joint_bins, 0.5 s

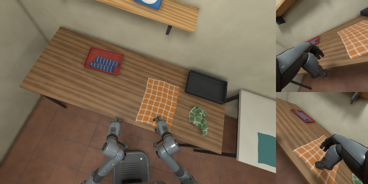R joints -5 25 -29 144 -3 -84 41, 452 -135 155, 18 14 -97, 98 0 18, 50, tips 17 14 124, 27 81 125, 6 80 125, -13 41 67. L joints -4 24 -30 144 -3 -84 41, 451 128 156, 17 -15 -97, -98 0 -18, 50, tips 17 -13 124, 27 -80 125, 6 -81 125, -13 -40 67. Torso joints 705. Base. Camera 357 111 1146, 33 -12 -94, -4 -99 11

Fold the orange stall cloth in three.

128 128 128 128 128 128 128 132 128 128 128 128 128 128 128 128 128 128 128 128 128 128 128 128 128 128 128 133 128 128 128 128 128 128 128 128 128 128 128 128 128 125 128 79
